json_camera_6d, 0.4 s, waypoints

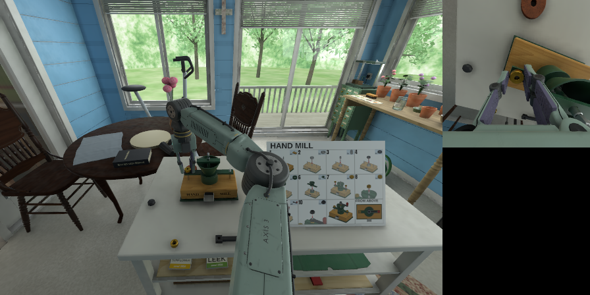R -140 83 713, 0 87 50, 93 -18 31, 29. Base. Camera 551, 0 -87 -50
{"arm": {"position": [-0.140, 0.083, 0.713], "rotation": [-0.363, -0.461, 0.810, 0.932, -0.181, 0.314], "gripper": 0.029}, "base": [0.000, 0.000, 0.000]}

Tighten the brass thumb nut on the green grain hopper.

{"arm": {"position": [-0.140, 0.083, 0.713], "rotation": [-0.362, -0.461, 0.810, 0.932, -0.181, 0.314], "gripper": 0.000}, "base": [0.000, 0.000, 0.000]}
